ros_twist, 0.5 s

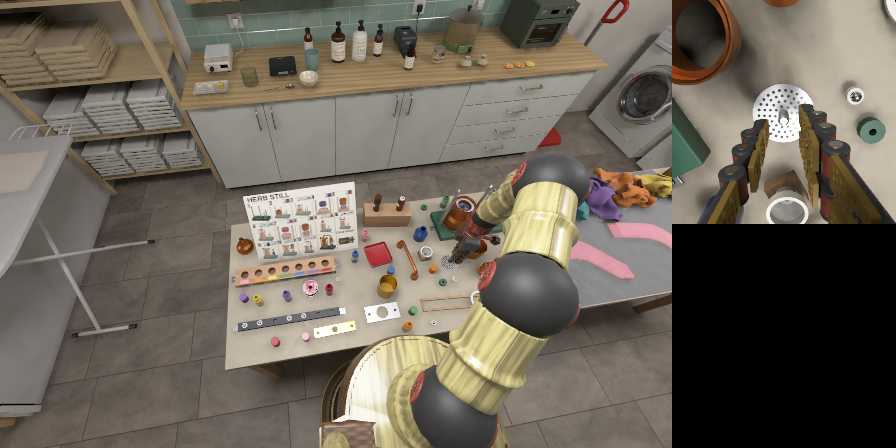R 532 -310 867, -1 0 -100, -95 30 1, 28. Base. Camera 49 184 1895, 53 -2 -85, -3 -100 0

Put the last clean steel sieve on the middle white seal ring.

twist: {linear: {x: 0.003, y: 0.004, z: -0.069}, angular: {x: 0.00, y: -0.02, z: -0.02}}
gripper: {position: 0.028}
cmd_vel: {linear: {x: 0.000, y: 0.000}, angular: {z: 0.000}}
